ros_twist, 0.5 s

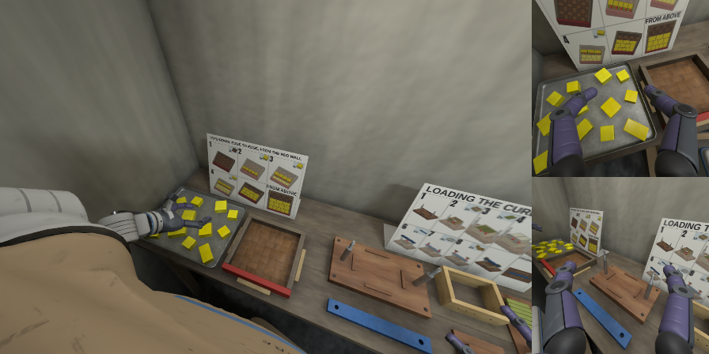R 359 -274 260, 63 77 -14, 77 -63 -1, 126, tips 0 -74 146, 0 74 147. L 270 435 192, 78 -2 -63, -3 -100 0, 69, tips 0 43 146, 0 -43 147. Base. Head 33 45. Camera 79 44 730, 59 39 -71, 55 -84 0

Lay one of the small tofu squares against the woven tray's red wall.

right_twist: {linear: {x: -0.001, y: 0.000, z: 0.000}, angular: {x: 0.00, y: 0.00, z: 0.00}}
right_gripper: {position: 0.126}
right_thumb: {thumb_x: 0.000, thumb_y: 0.000, thumb_z: 0.000}
right_index: {index_x: 0.000, index_y: 0.000, index_z: 0.000}
left_twist: {linear: {x: -0.119, y: 0.091, z: -0.063}, angular: {x: -0.02, y: 0.15, z: 0.10}}
left_gripper: {position: 0.070}
left_thumb: {thumb_x: 0.000, thumb_y: 0.000, thumb_z: 0.000}
left_index: {index_x: 0.000, index_y: 0.000, index_z: 0.000}
cmd_vel: {linear: {x: 0.000, y: 0.000}, angular: {z: 0.000}}
head: {pan: 0.00, tilt: 0.00}
